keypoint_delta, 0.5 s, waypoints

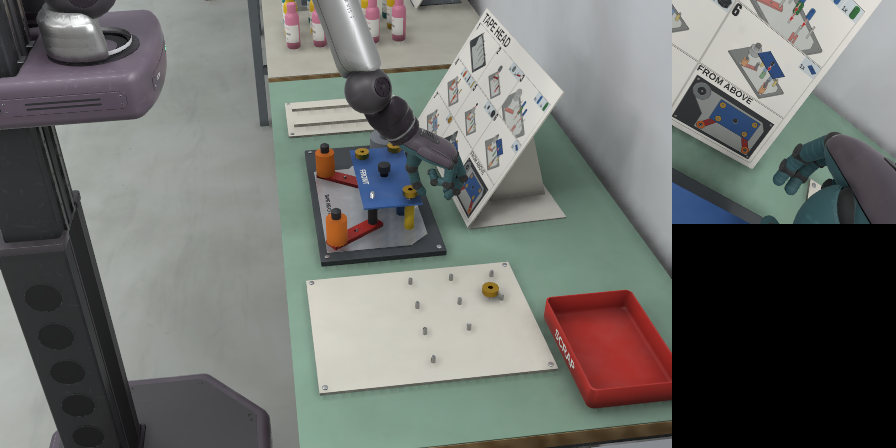R 146 749 1164, 0 100 -1, 100 0 4, 30, tips 19 28 123, 23 74 126, 6 73 126, -10 40 66, -21 40 59. Base. Camera 845, -2 57 82, 100 3 0

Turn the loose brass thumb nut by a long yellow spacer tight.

R480501527488500498511501499t495488502i500501500m500500500r500500499l500500499 B500500500
